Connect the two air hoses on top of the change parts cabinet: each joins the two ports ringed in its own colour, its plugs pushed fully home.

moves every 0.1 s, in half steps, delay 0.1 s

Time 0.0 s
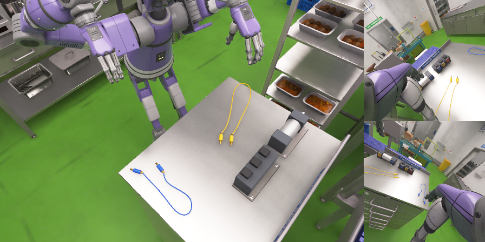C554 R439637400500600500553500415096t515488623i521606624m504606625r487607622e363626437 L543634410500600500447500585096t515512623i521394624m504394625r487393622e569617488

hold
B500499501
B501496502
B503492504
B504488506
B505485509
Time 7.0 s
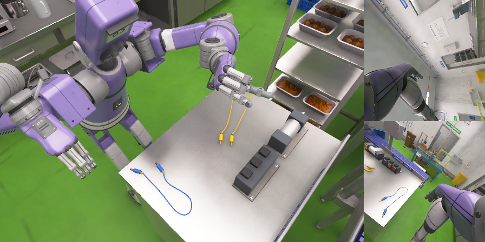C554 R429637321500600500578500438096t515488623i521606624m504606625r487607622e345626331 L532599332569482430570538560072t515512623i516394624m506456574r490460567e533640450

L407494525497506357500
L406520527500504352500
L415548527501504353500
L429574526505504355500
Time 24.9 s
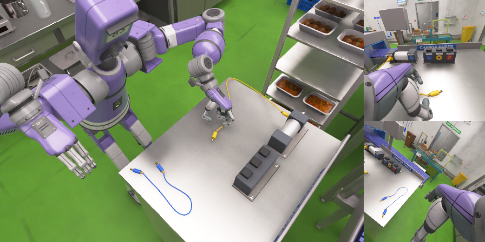C554 R429637321500600500578500438096t515488623i521606624m504606625r487607622e345626331 L525695380482588457408500538026t516481606i516425608m506456574r490460566e529655484

L501508498
L500504500500500500500
hold
hold
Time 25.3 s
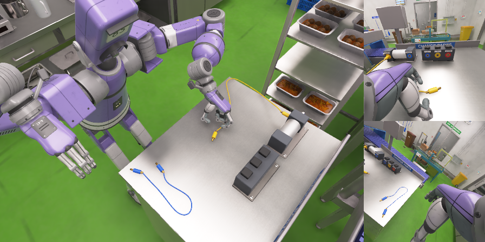C554 R429637321500600500578500438096t515488623i521606624m504606625r487607622e345626331 L525696380481588457408500539026t516481606i516425608m506456574r490460566e529655484

hold
L499506486t501495500i501505500
L498516471
L497526468500502500500t501496500i501505500
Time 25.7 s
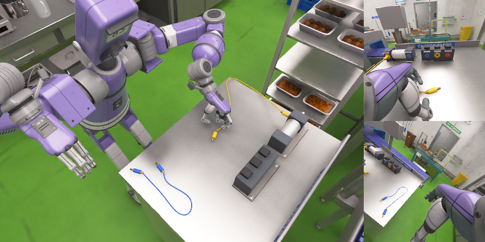C554 R429637321500600500578500438096t515488623i521606624m504606625r487607622e345626331 L525698377481588457408500539021t516478606i517429608m506456574r490460566e530656481

L499530474i500505500
L499528486i500505500
L498524496t500498500i500505500
L500514500t500497500i501505500
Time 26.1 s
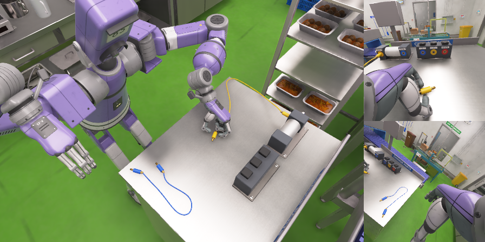C554 R429637321500600500578500438096t515488623i521606624m504606625r487607622e345626331 L524703373481588457408500540016t517476606i517434608m506456574r490460566e532658477

Lt500496500i500505500
Lt500496500i501505500
Lt500496500i501505500
Lt500496500i501505500
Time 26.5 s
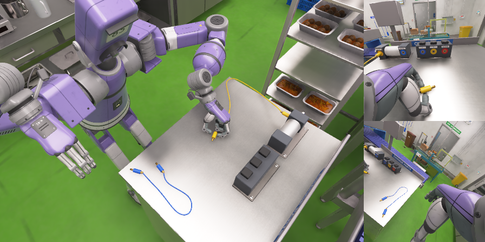C554 R429637321500600500578500438096t515488623i521606624m504606625r487607622e345626331 L524703373481588456408500540009t518472606i518440608m506456574r490460566e532658477

Lt499496500i500505500
Lt499496500i500505500
Lt499498500i499500500
Lt500496499i501504498m500500499r500500499
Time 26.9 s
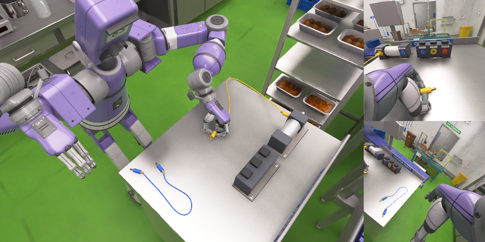C554 R429637321500600500578500438096t515488623i521606624m504606625r487607622e345626331 L524703373481588456408500540004t518469606i518443608m506456574r490460566e532658477

Lt501491496i502509495m500500497r500500497
Lt501488495i503512494
Lm500500497r500500497
Li500512494m500500497r500500497
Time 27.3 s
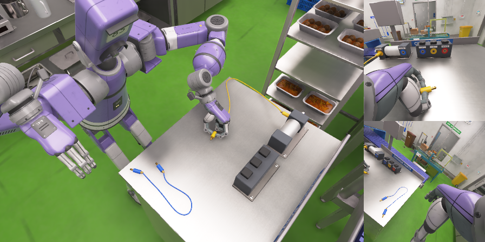C554 R429637321500600500578500438096t515488623i521606624m504606625r487607622e345626331 L524703373481588456408500540001t519467606i527445607m506456571r490459563e532658477

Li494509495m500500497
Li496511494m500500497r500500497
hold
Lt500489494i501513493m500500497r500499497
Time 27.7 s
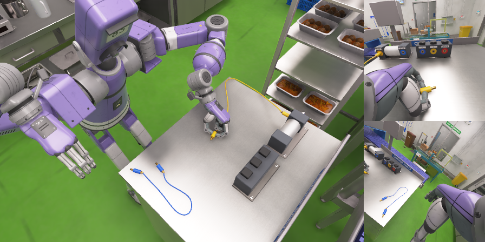C554 R429637321500600500578500438096t515488623i521606624m504606625r487607622e345626331 L524703373481588456408500540002t518466606i519444608m506456567r490459560e532658477

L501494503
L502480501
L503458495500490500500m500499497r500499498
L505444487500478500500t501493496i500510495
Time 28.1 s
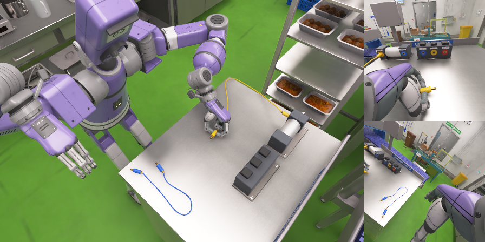C554 R429637321500600500578500438096t515488623i521606624m504606625r487607622e345626331 L525699373482588456407500538001t517466606i521444608m506456565r490458557e532657476

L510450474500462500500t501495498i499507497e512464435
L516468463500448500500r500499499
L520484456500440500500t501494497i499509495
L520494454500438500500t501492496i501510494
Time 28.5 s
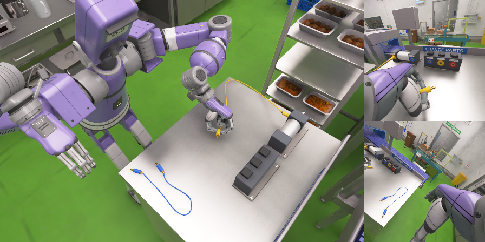C554 R429637321500600500578500438096t515488623i521606624m504606625r487607622e345626331 L528692366497588453400499505002t517466607i518443609m506455563r490457556e535651460

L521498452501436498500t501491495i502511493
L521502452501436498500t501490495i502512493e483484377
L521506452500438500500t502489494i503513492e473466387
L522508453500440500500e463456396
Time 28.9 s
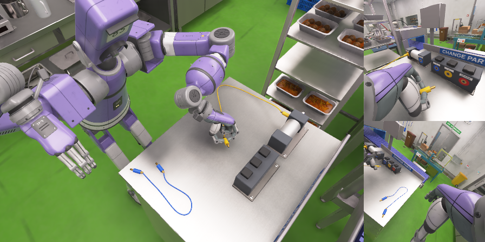C554 R429637321500600500578500438096t515488623i521606624m504606625r487607622e345626331 L534692357518588456408500461002t517466606i518444609m506455563r490457556e532647435

L526510455500440500500e453454397
L528514456501442498500t501488494e449468404
L525512464501456498500e458486425
L520512477500476500500e477502459
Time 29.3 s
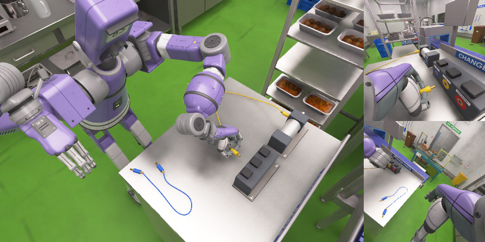C554 R429637321500600500578500438096t515488623i521606624m504606625r487607622e345626331 L540694348534588467430501429002t517466606i518444608m506455563r490457556e523640416

L513510489
L507504495498498499500t500491495i502511494
Lt500494497i502508496
L501500498t500495497i501507497
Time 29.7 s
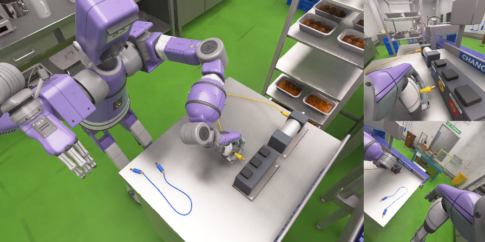C554 R429637321500600500578500438096t515488623i521606624m504606625r487607622e345626331 L542696347535588468433500426002t517466606i518444609m506455563r490457556e522641414

L501500498500500500500
hold
hold
L505498496504508505500
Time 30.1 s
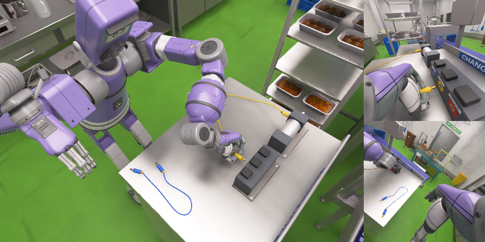C554 R429637321500600500578500438096t515488623i521606624m504606625r487607622e345626331 L542696346536588468433500426002t517466607i518443609m506455563r490457556e521641414

L512498491508514509500
L516496488507514508500
L514498487
L511498488
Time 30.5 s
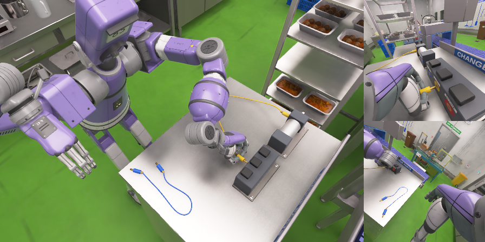C554 R429637321500600500578500438096t515488623i521606624m504606625r487607622e345626331 L544695344529591469427500431002t517466607i518443609m506455563r490457556e522641414

L508500491
L504500493i502508495
L504500493t501493496i502510494
Lt501492496i502511494
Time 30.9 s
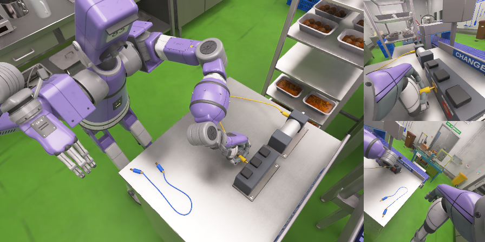C554 R429637322500600500578500438096t515488623i521606624m504606625r487607622e345626331 L545695344529591469427500431002t516466606i518443609m506455563r490457556e521641414

Lt502491495i502512493
Lt503490495i503513493
Lt503489494i503514492
hold
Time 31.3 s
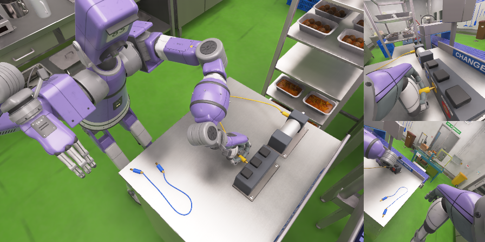C554 R429637322500600500578500438096t515488623i521606624m504606625r487607622e345626331 L545695344529591469427500431002t515466606i518443609m506455563r490457556e521641414

L497500501
L493500505
L490500510
L489500512502500501500t501492496i502510495
